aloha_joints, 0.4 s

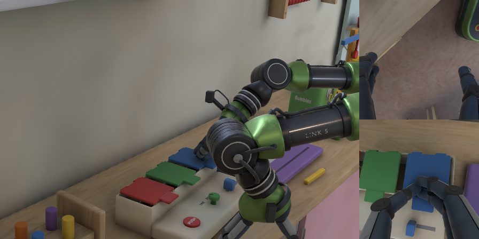R joints -7 4 87 30 -44 100, 637 -147 99, 52 -18 -84, -44 -89 -9, 0, tips 0 -5 144, 12 3 146, -12 3 146. L joints 0 39 36 0 -115 0, 600 221 64, 0 0 -100, -100 0 0, 126, tips 0 75 145, 12 -74 147, -12 -74 147. Torso joints 656. Camera 910 1084 688, -16 -91 -38, -99 14 7
[0.000, 0.685, 0.631, 0.000, -2.014, 0.000, 1.00, 0.000, 0.075, 0.145, 0.012, -0.074, 0.147, -0.012, -0.074, 0.147, -0.123, 0.077, 1.527, 0.523, -0.776, 1.744, 0.00, 0.000, -0.005, 0.144, 0.012, 0.003, 0.146, -0.012, 0.003, 0.146, 0.656]

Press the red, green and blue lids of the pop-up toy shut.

[0.000, 0.684, 0.634, 0.000, -2.016, 0.000, 1.00, 0.000, 0.075, 0.145, 0.012, -0.074, 0.147, -0.012, -0.074, 0.147, -0.132, 0.068, 1.659, 0.462, -0.881, 1.834, 0.00, 0.000, -0.004, 0.144, 0.012, 0.002, 0.145, -0.012, 0.001, 0.146, 0.656]
